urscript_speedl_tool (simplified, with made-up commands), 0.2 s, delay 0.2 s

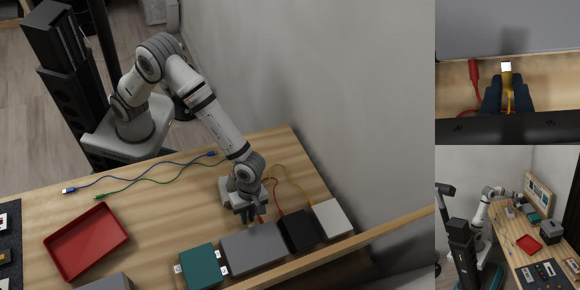R 175 889 305, 12 94 -32, -94 0 -35, 14. Base. Camera 940, 7 84 54, 100 -9 0

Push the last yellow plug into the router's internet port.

speedl(in_tool([0.020, -0.001, 0.010, 0.00, 0.00, 0.00]), a=5)
rq_move(255)
set_base([0.000, 0.000, 0.00])
